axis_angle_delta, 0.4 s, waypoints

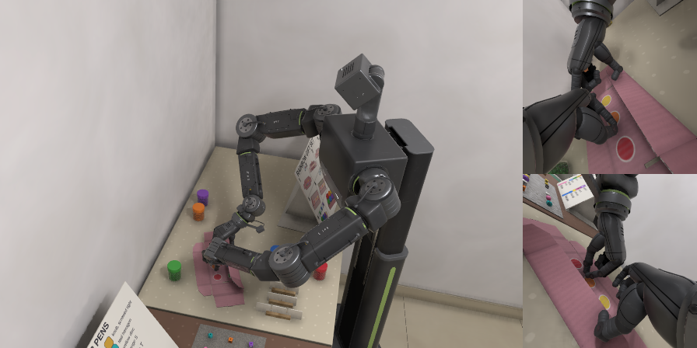R 460 -88 29, 24 9 -97, 92 31 26, 28, tips 13 11 90, 13 68 91, 5 37 63, -8 34 56, -18 33 50. L 485 -27 13, 0 0 -100, -1 100 0, 0, tips 11 -35 103, 14 -43 104, 5 -37 58, -8 -34 52, -18 -33 47. Base. Camera 696 1204 1335, -22 -78 -59, -97 23 6

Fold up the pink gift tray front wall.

right position: -0.8 0.0 3.0; rotation: -0.45 0.87 -0.19 0.7; gripper: 2.7; thumb: -0.1 0.0 0.0; index: 0.0 -0.1 0.0; middle: 0.0 0.0 0.0; ring: 0.0 0.1 -0.1; little: -0.1 0.0 0.0
left position: -0.1 0.2 -0.5; rotation: 0.65 0.62 -0.44 0.3; thumb: 0.1 0.1 0.0; index: 0.0 -0.1 0.0; middle: 0.0 0.0 -0.3; ring: 0.0 -0.1 -0.2; little: 0.0 0.0 -0.2
base: 0.0 0.0 0.0
